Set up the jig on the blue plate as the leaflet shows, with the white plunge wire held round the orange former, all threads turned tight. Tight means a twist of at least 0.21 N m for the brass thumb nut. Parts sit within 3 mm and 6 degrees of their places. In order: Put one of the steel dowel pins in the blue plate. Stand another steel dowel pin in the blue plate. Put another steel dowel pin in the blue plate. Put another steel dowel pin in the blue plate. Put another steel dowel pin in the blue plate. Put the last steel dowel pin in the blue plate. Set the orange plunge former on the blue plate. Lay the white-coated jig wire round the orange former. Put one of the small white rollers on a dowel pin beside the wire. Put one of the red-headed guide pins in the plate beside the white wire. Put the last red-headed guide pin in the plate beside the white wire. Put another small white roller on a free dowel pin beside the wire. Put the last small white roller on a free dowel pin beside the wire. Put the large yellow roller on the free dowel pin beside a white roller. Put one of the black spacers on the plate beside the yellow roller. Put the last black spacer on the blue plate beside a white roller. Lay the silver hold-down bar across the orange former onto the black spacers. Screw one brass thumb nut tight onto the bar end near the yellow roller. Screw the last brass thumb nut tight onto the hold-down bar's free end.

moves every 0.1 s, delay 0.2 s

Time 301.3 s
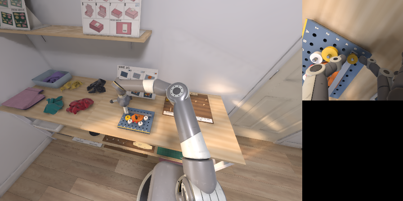C546 R448671388499600504473496596032t500471675i530624657m500527678r470624657e535583341

Rt500504500m500496500
hold
Rt500504500m500496500
Rt500504500m500496500
Rt500499500m500499500
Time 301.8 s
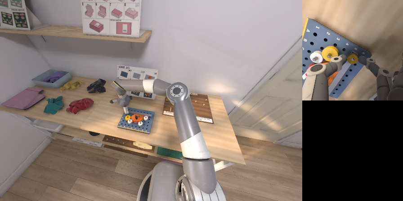C546 R448671388499600504473496596026t500474675i530624657m500524678r470624657e535583341

Rt500511496i500498502m500482493r500496503
Rt500522491i500495504m500466484r500493506
Rt500529487i500492506m500458477r500492506
R500499500500507500500t500527487i500492506r500492506
R500499500500519500500t500528487i500492506m500458477r500492506
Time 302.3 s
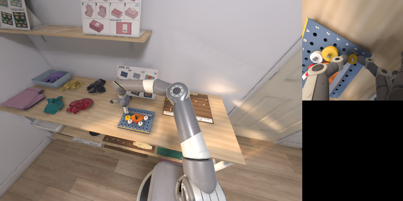C546 R448672388499600504474496597021t500477675i530618662m500521677r470617663e535583341

R500499500500526500500i500492505r500492505
R500499500500527500500i500492505r500492505e499501500
R500499500500520500500i500492505r500492505
R500499500500510500500i500494504r500492505
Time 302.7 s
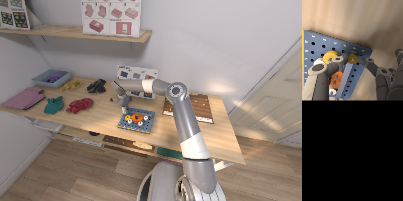C546 R448672388500600504506496600021t500477675i530610667m500521677r470608669e534583341

Ri500494504r500492504
Ri500494504r500492504
Ri500494504r500494503
R500499500500509500500i500493504r500496502
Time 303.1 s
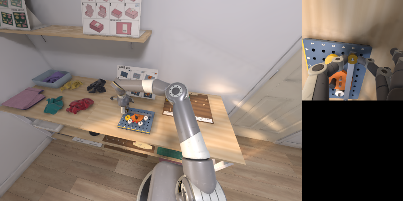C546 R448672388501600504513496599021t500477675i530602672m500521677r470599674e533583341

R500499500500520500500
R500499500500527500500
R501499501500529500500
R501499501500522500500
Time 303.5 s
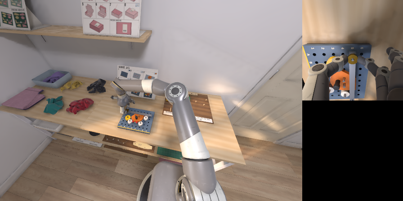C546 R448672388502600503536496593022t500477675i530596676m500522677r470595676e532583340

R498499502501510501500
Re501502501
hold
hold
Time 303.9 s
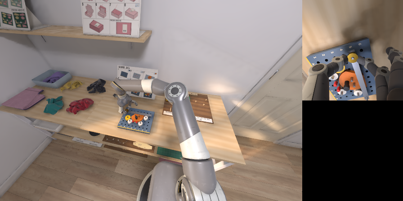C546 R448672387502600503553497585020t500477675i530595676m500520677r470595676e532582341

Rt500526488i500499500m500461479
Rt500513495m500480492
Rt500499500i500501500m500499500
Rt500498500i500501500m500501500
Rt500498500m500502500
Rm500502500
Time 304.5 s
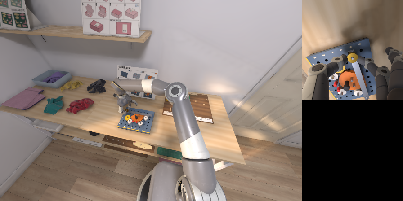C546 R448671388502600503554496584024t500474675i530596676m500521678r470595676e532583341

Rt500500499
hold
hold
R501500500500488500500
R501500500500470500500
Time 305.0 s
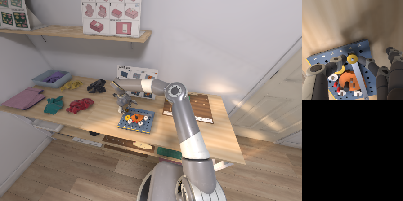C546 R448671388502600503553496584028t500472675i530596676m500524678r470595676e532583340

R500500500500459500500e504501501
R500500500500456500500
R500500500500455500500t500500501i500508496m500501500r500508496e504503502
R500500500500455500500t500499501i500517491m500502500r500517491
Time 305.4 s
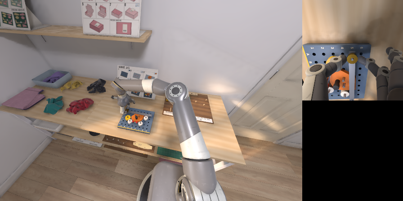C546 R448671388500600504509496600028t500473675i530596676m500524678r470595676e534583341

R500500500500468500500i500516490r500516491
R500499500500486500500i500511493r500512492
Ri500506496m500501500r500511492
Ri500514488m500500501r500513490
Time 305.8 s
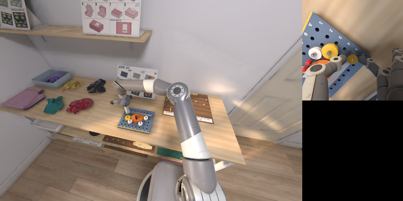C546 R447671388498600503456496590031t500472675i530611668m500526678r470611668e535583341

Rt500504500i500512490m500496500
Rm500495500
Rm500494500
Rt500505499i500502498m500491497r500499500
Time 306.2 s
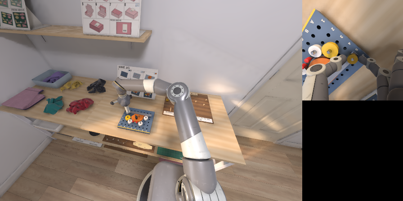C546 R448671388498600503455496589028t500473675i530621661m500524678r470624658e535583341

Rt500516494i500497502m500475489r500495504
Rt500526489i500493506m500460479r500493506
R500500499500507500500t500528487i500492506m500458477r500492506
R500499499500519500500t500528487i500492506m500457477r500492506e499501501
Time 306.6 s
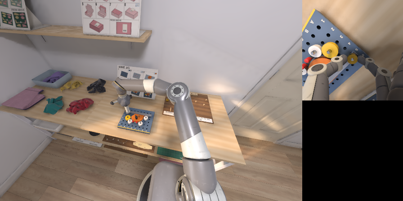C546 R448671388498600503455496589023t500475675i530621660m500521677r470620661e535583341

R500499499500526500500i500492506r500492506
R500499500500528500500i500492505r500492505
R497499499500520500500i500492505m500459477r500492505
R497499499500509500500i500492505r500492505
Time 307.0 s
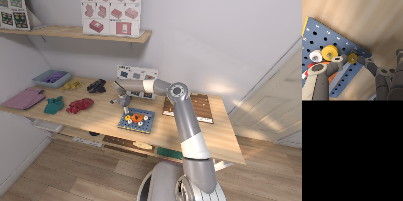C546 R448672388499600504482496598021t500476675i530612667m500520677r470612667e534583341

Ri500492505r500492505
Rt500528487i500492505r500492504
Ri500494503r500493503
R496499500500508501500
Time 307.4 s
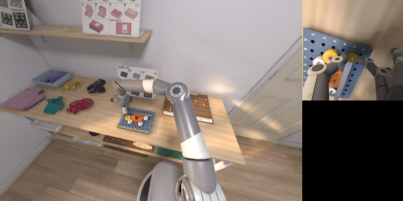C546 R448672388500600504495496600021t500476675i530602673m500520677r470602673e534583341

R496499500500519501500r500497502e497503501
R496499500500526500500i500497501r500498501e496503500
R498499499500528500500e496501500
R499499499500521500500
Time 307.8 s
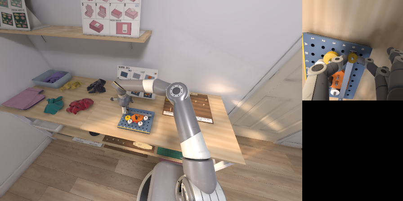C546 R448672388500600503513497599021t500476675i530597675m500520677r470596676e533583341

R500500500500510500500
hold
hold
Rt500520492m500469486
